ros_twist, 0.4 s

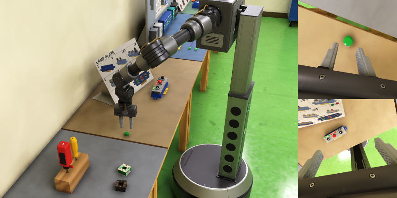R 452 -50 502, 0 0 -100, -14 -99 0, 110. L 354 598 62, -1 0 -100, 97 23 -1, 39. Base. Camera -379 1968 1166, 35 -78 -52, -92 -40 0

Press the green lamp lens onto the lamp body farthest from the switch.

right_twist: {linear: {x: 0.000, y: 0.000, z: 0.000}, angular: {x: 0.00, y: 0.00, z: 0.00}}
right_gripper: {position: 0.110}
left_twist: {linear: {x: -0.003, y: 0.007, z: -0.030}, angular: {x: -0.01, y: -0.01, z: 0.02}}
left_gripper: {position: 0.039}
cmd_vel: {linear: {x: 0.000, y: 0.000}, angular: {z: 0.000}}
